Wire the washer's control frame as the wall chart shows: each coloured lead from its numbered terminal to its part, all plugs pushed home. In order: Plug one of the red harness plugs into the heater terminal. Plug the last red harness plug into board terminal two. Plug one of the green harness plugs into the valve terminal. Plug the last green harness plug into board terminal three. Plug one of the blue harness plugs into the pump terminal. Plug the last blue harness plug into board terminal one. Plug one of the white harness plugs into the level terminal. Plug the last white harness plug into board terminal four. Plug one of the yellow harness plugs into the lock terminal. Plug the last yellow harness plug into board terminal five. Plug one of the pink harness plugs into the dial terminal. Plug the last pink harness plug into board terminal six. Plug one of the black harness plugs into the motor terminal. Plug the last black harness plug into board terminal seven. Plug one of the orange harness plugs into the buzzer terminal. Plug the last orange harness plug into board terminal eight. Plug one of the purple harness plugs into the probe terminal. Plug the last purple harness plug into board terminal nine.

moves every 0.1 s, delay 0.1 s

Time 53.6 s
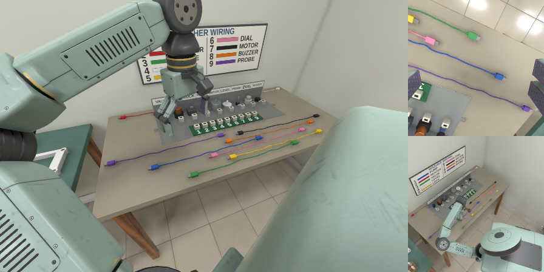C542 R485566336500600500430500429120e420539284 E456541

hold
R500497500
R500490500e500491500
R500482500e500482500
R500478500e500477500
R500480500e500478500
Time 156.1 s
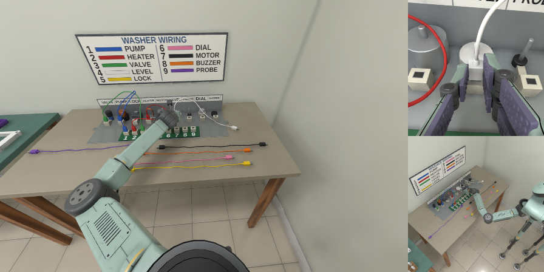C543 R453627431491549587599495514017e424604295 E495542

R502518501
R502515501496500499500
hold
hold
R501508502498500499500
R501502502499500499512e500496502
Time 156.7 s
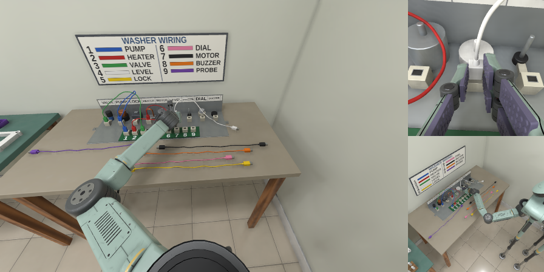C543 R453628432490549586599495514017e424605296 E495542

R501501502e500497501
Re500497501
R500499500500500499500
R500497498
R501489489
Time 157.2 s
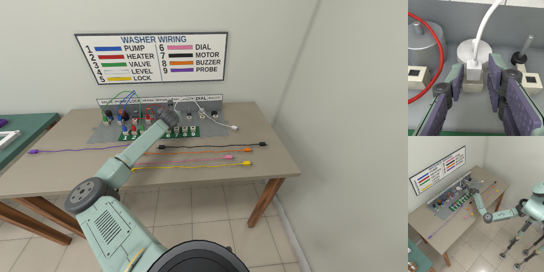C543 R453628431491550586599494514029e424604295 E495542

R501477480
R501460477
R502449474e487472488
R504452464499500500500e485471482
R504460452498500500500e482475472
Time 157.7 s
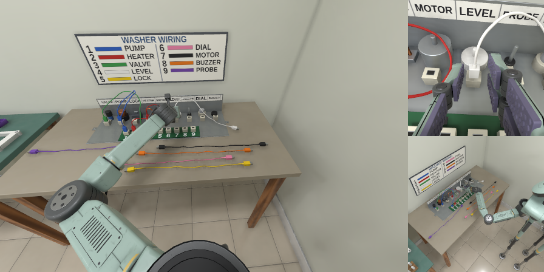C543 R454613422491550586599494514029e419597289 E495542

R504474443495500499500
R505484439491500498500
R507491440485497497500
R507496445479493495500
R508500455475487493500
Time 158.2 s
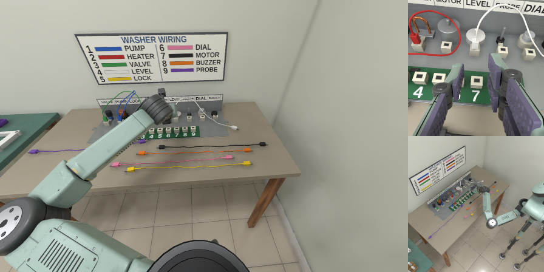C543 R457599392491560579598493517029e411586274 E495542

R509502465472482492500
R511503472472480491500
R511504474473479490500
R511504475474478488500e514474521
R512503476475478486500e512464510
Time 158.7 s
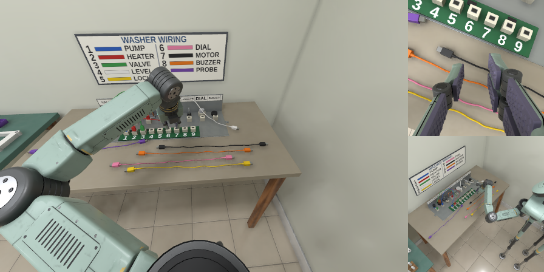C543 R463600374486591539587492549029e416571283 E495542

R512502475476478484500e509470504
R513502475478479482500e504489502
R513503476480480480500e500496497
R514504476481479479500e495503492
R513504479484481480500e491514490
